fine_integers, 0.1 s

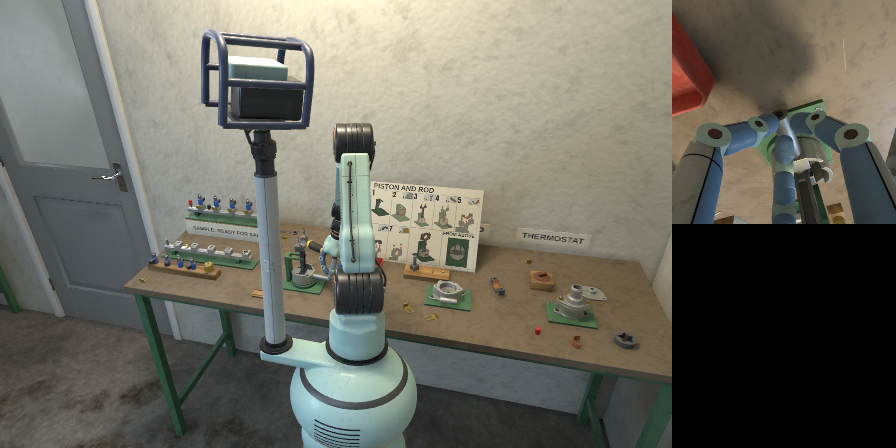R 336 188 66, -7 21 -98, -68 71 20, 13, tips 0 -14 147, 13 7 147, -12 7 147. Base. Camera -926 -234 996, 83 26 -49, 28 -96 -3
33566,18794,6633,-11473,28854,3466,1296,0,-1416,14680,1298,733,14699,-1236,733,14714,0,0,0

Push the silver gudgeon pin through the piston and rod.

33674,18202,6637,-7195,30144,4359,304,0,-917,14680,799,434,14699,-737,433,14714,5,1,0
